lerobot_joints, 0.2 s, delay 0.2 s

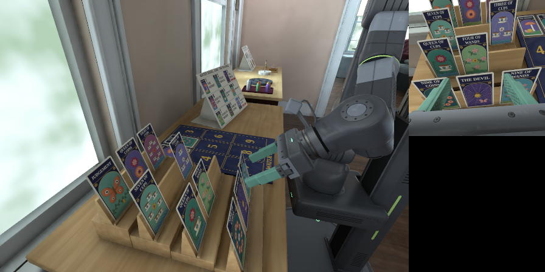R joints -75 14 110 -61 60 -67, 353 338 179, 77 -2 -63, -4 -100 -2, 87. Torso joints 289. Base. Camera 375 724 467, 21 -85 -48, -97 -24 0
{"j1.pos": -75.5, "j2.pos": 14.4, "j3.pos": 110.0, "j4.pos": -60.9, "j5.pos": 59.6, "j6.pos": -66.6, "grip.pos": 79, "t1.pos": 288.7, "forward.pos": 0.0, "left.pos": 0.0, "turn_left.pos": 0.0}

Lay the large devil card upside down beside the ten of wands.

{"j1.pos": -75.8, "j2.pos": 16.8, "j3.pos": 111.0, "j4.pos": -63.4, "j5.pos": 58.6, "j6.pos": -64.5, "grip.pos": 79, "t1.pos": 288.7, "forward.pos": -0.1, "left.pos": -0.1, "turn_left.pos": 0.0}
